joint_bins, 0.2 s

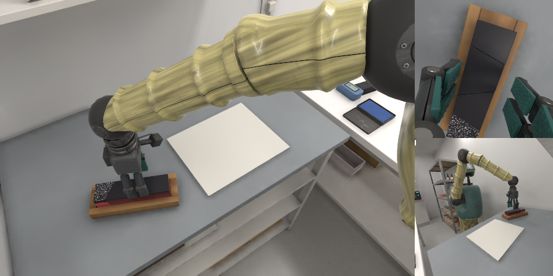R joints 147 -6 39 97 -19 -54 150, 663 154 963, 0 0 -100, -98 22 0, 66. Torso joints 483. Camera 247 110 1568, 60 -22 -76, -37 -93 -2

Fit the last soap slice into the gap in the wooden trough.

141 134 133 132 132 118 129 181 128
